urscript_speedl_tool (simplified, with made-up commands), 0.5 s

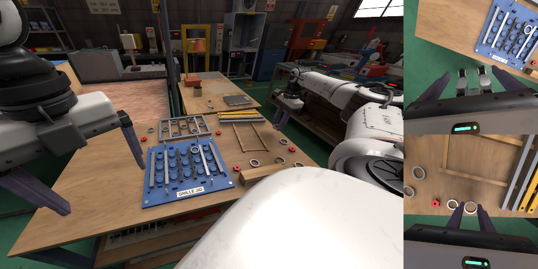R 407 421 590, 0 100 0, -12 0 99, 39. L -191 245 150, 0 100 0, 73 0 68, 128. Base. Head -43 39. Camera 1338, 0 63 78, 100 0 0

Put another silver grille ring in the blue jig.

right: speedl(in_tool([0.214, -0.076, -0.041, 0.00, 0.08, -0.06]), a=5)
right: rq_move(197)
left: speedl(in_tool([0.000, 0.000, 0.000, 0.00, 0.00, 0.00]), a=5)
left: rq_move(0)
set_base([0.000, 0.000, 0.000])
set_head([0.00, 0.00])
